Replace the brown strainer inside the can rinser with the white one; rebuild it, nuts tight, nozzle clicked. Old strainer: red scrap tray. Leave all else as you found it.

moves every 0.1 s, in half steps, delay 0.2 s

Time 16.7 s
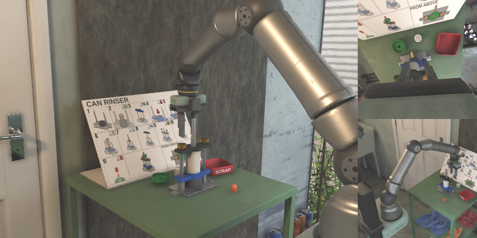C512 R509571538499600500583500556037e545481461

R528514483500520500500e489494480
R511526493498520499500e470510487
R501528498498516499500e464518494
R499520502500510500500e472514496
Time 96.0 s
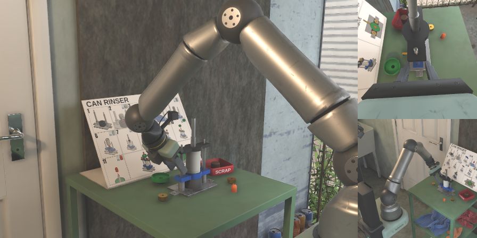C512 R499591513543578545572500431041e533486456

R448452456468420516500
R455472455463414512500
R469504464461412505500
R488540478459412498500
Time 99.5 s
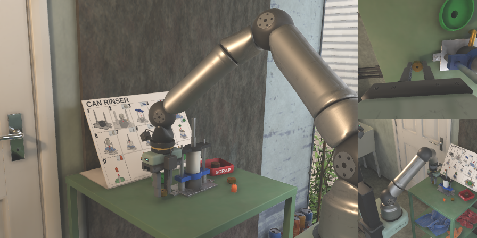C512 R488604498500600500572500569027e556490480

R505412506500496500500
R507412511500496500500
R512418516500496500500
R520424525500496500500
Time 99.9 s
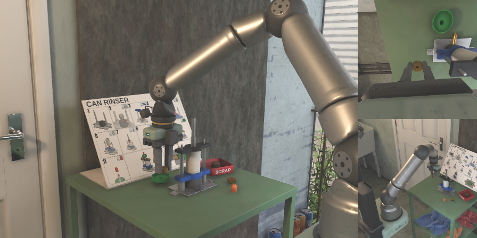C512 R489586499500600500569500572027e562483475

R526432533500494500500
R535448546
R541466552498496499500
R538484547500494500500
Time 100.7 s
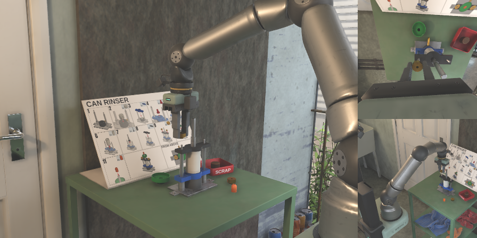C512 R501567515500600500564500577027e575477472

hold
hold
hold
R500502500
R500508500
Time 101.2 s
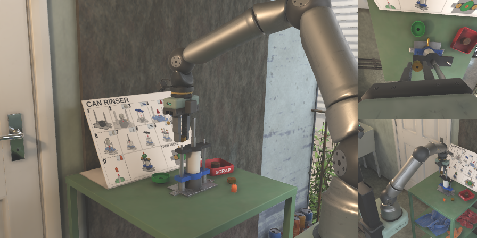C512 R501570515500600500563500577027e574478473

R500514500
R500518500
R500518500
R500518500
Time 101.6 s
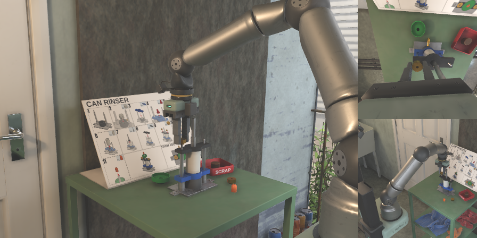C512 R501572515500600500563500577027e574479474

R500510500
hold
hold
R500502500500546500500
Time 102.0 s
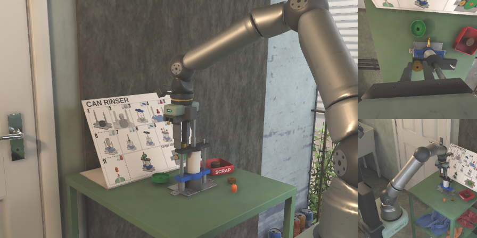C512 R502575515500600500563500577027e574480475

R500502500500592500500
R500502500500606500500
R498502499500606500500
R498502499500608500500
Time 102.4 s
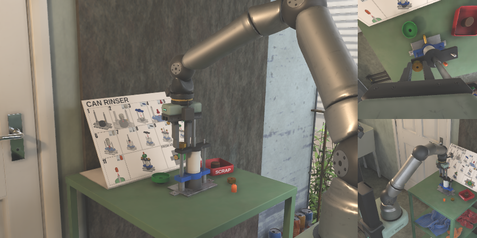C512 R502575515500600500591500542027e572478473

R498502499500608500500
R498502499500608500500
R498502499500608500500
R496502501500608500500
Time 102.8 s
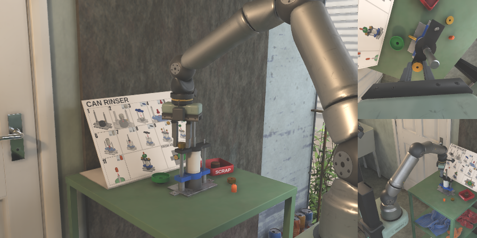C512 R502575515500600500592500462027e567476467

R496502501500608500500
R496502501500608500500
R496502501500608500500
R496502501500608500500
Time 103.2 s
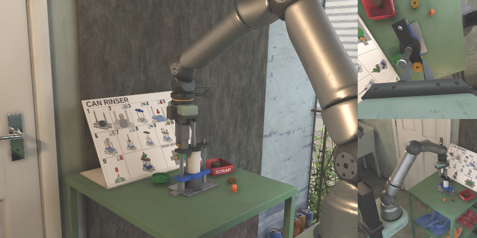C512 R502575515500600500524500403027e561474462

R496502501500608500500
R495502503500608500500
R495502503500608500500
R495502503500608500500
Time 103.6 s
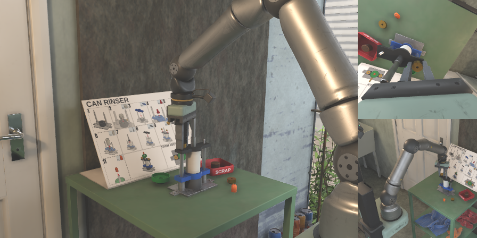C512 R502575515500600500444500417027e556473458

R495502503500608500500
R497502503502608501500
R497502503502608501500
R497502503500608500500
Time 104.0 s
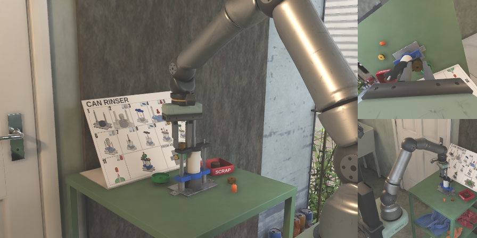C512 R502575515500600499403500475027e553473455

R497502503500608500500
R499502504500608500500
R499502504500608500500
R499502504501608498500
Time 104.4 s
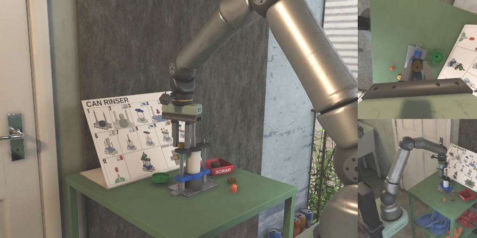C512 R502575515500600500416500555027e549473451

R499502504501608498500
R499502502500608500500
R499502502500608500500e483506489
R499502502500608500500
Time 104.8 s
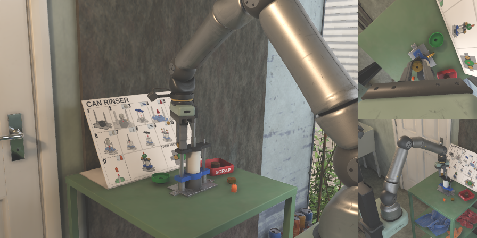C512 R502575515500600500484500599027e544474448

R499502502500608500500
R499502502500608500500
R500502500498600499500e463516477
R500502500498562499500
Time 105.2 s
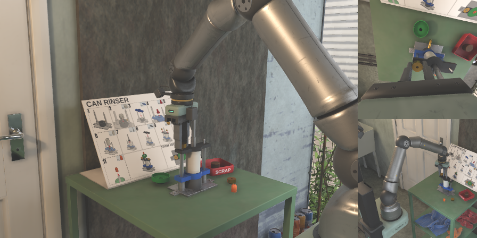C512 R502575515500600500562500578027e540475444

hold
R498502499500502500500
hold
R498502499500500500510
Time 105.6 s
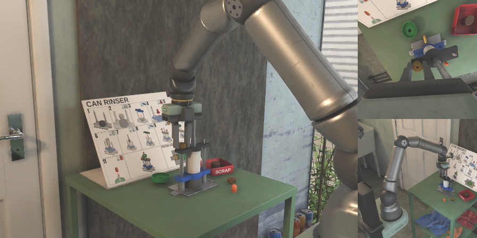C512 R502575515500600500587500549027e535477441

R498502499500500500509
hold
hold
R502500501500492500500
R500500500500454500500
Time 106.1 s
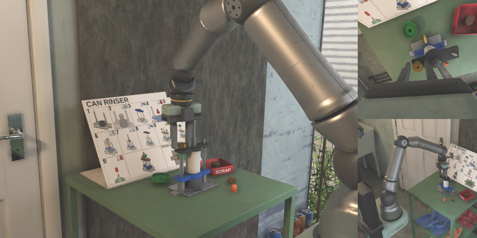C512 R501575515500600500587500549036e535477441

R500500500500412500500
R500500500500394500500
R500498500500394500500
R500498500500392500500
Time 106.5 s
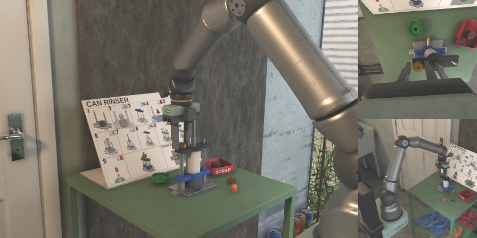C512 R501575515500600500565500576036e537476443

R500500500500392500500
R500500500500392500500
R500498500500392500500
R500500500499392502500
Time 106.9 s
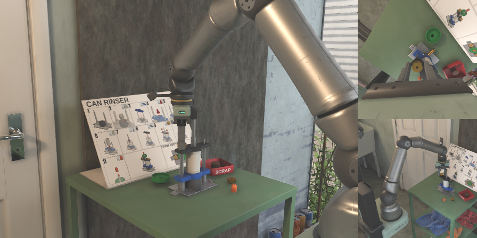C512 R501575515500600500477500597036e544474447

R500500500499392502500
R500500500500392500500
R500498500500392500500
R500498500500392500500
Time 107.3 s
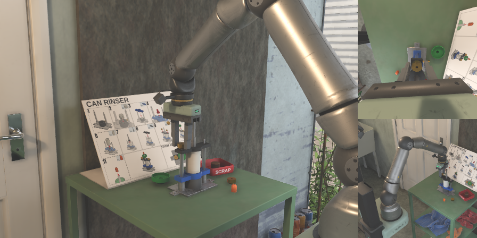C512 R501575515499600500418500558036e547473450

R502500501500392500500
R500500500500392500500
R500500500500392500500
R500500500500392500500
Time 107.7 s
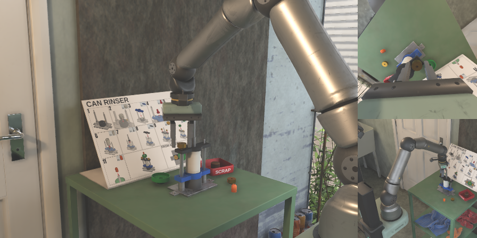C512 R502575515500600500402500478036e552473453

R500500500500392500500
R500500500500392500500
R500500500500394500500
R500500500500394500500
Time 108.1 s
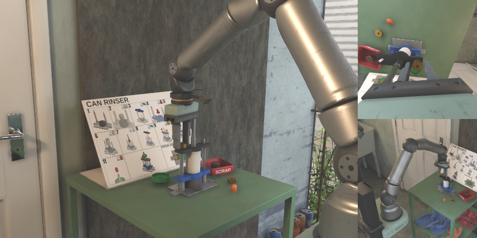C512 R501575515500600500460500408036e557473458

R500498500500392500500
R500498500500390500500
R500500500500392500500
R501500498500392500500
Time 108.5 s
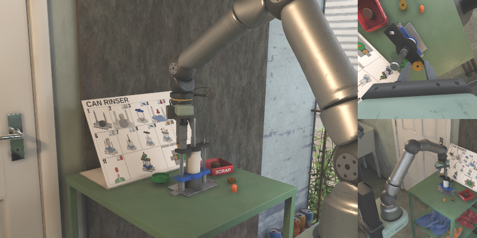C512 R502575515500600500531500405036e560474461

R501500498500392500500
R500500500500392500500
R500500500499392502500
R500500500499392502500
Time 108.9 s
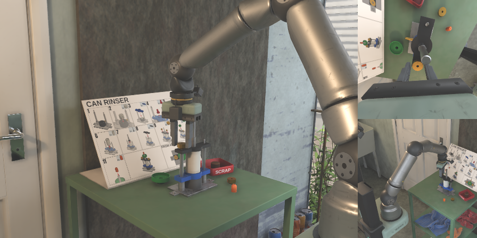C512 R502574515500600500591500459036e564475465

R500500500500394500500
R500500500500394500500
R500500500500400500500e527516529
R500500500500438500500
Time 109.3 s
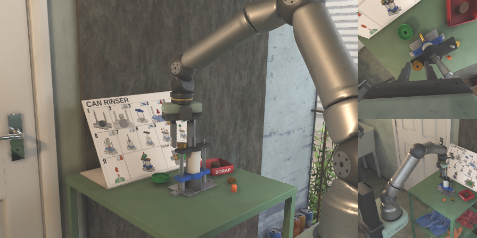C512 R501574515500600500587500549036e570477470

hold
R500500500500498500500
hold
R500500500500500500464
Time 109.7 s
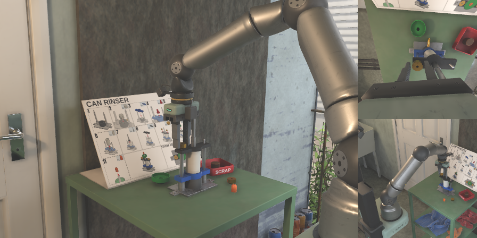C512 R501574515500600500563500578036e573479473

hold
hold
hold
R500500500500508500500
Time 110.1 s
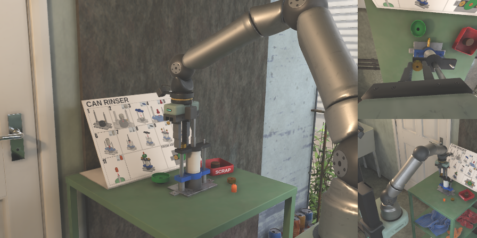C512 R502574515500600500563500578026e573479473

R500500500500546500500
R500500500500586500500
R500500500500604500500
R500500500500608500500
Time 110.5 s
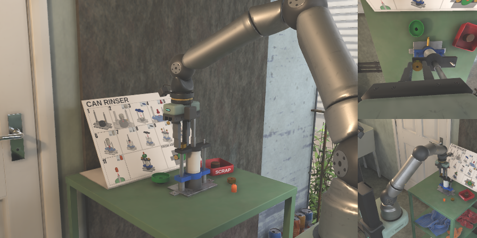C512 R502574515500600500574500567026e572478472

R498500499500608500500
R498500499500608500500
R498500499500608500500
R498500499500608500500
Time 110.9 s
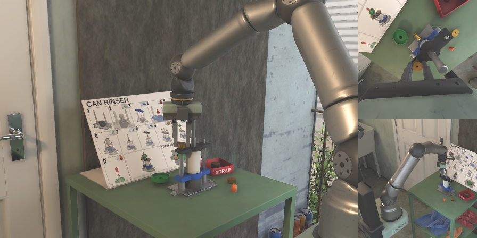C512 R502574515500600500600500492026e567476467

R498500499500608500500
R498500499500608500500
R496500499500608500500
R496500499500608500500
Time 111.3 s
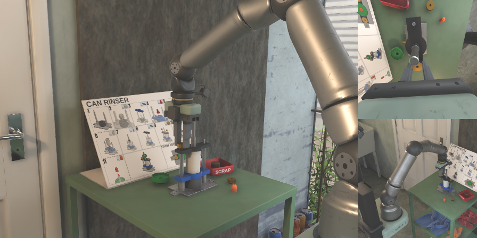C512 R502574515500600500553500415026e561474461

R496500501500608500500
R496500501500608500500
R496500501500608500500
R496500501500608500500
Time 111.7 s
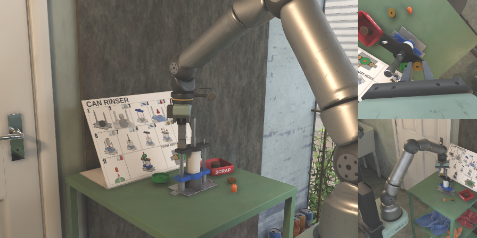C512 R502575515500600500483500402026e558473458

R498500501500608500500
R497500503500608500500
R497500503500608500500
R497500503500608500500
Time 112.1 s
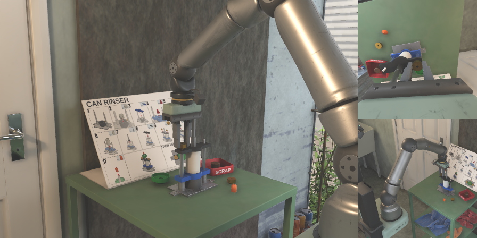C512 R502575515500600500415500447026e554473455

R497500503500608500500
R499500504501608498500
R499500502501608498500
R499500502501608498500
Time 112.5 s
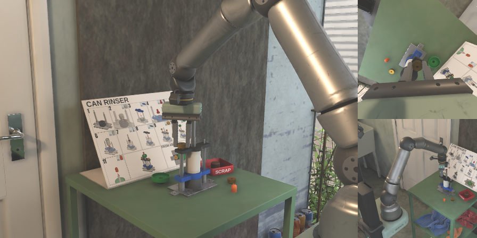C512 R502575515500600499404500527025e549473451

R499500502501608498500
R499500502500608500500
R499500502500608500500
R499500502500608500500
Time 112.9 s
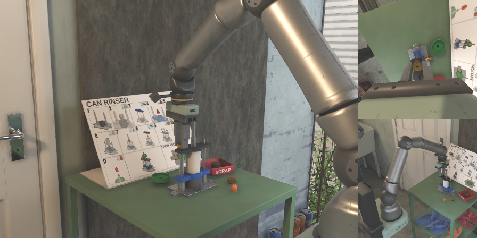C512 R502575515500600500464500593025e544474447

R500500500501608498500e483504489
R500500500501608498500
R500500500500608500500
R500500500500600500500e464516475
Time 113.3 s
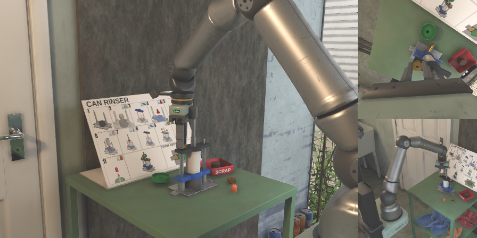C512 R502575515500600500536500593025e540475445

R500500500500560500500
R500500500500520500500
hold
hold
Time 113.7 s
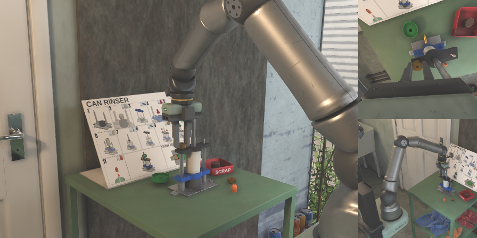C512 R502575515500600500587500550025e534477440

R498500499500498500511
hold
hold
hold
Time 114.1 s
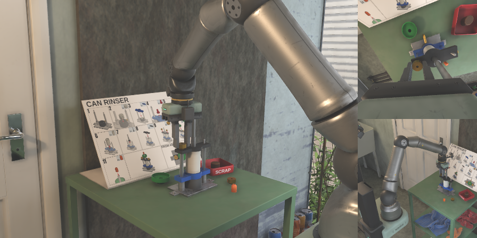C512 R501575515500600500587500550036e534477440

R502500501500494500500
R502500501500460500500
R500500500500422500500
R500500500500402500500
